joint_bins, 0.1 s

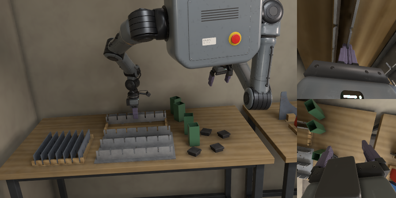R joints -14 -8 4 133 -24 -93 8, 408 -209 252, 43 4 -90, 15 -99 2, 94. L joints 69 22 -113 50 -54 4 -157, 555 257 50, 0 0 -100, -98 18 0, 5. Torso joints 648. Base. Camera -1050 414 742, 93 -14 -34, -18 -98 -8

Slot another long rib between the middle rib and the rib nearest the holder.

128 128 128 128 128 128 128 255 130 130 129 131 127 127 129 0 128 128 128 128
